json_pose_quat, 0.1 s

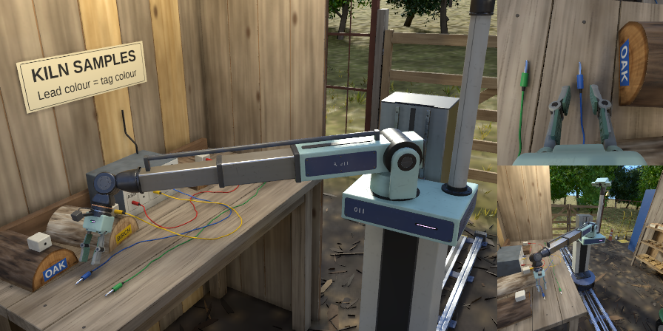R 707 -687 912, 52 8 -85, 16 -99 0, 34. Base. Camera 1427 409 1680, -76 -53 -37, -56 83 -4
{"arm": {"position": [0.707, -0.687, 0.912], "rotation": [0.022, -0.958, -0.075, -0.275], "gripper": 0.034}, "base": [0.000, 0.000, 0.000]}

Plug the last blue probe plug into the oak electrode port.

{"arm": {"position": [0.722, -0.685, 0.888], "rotation": [0.022, -0.958, -0.075, -0.276]}}
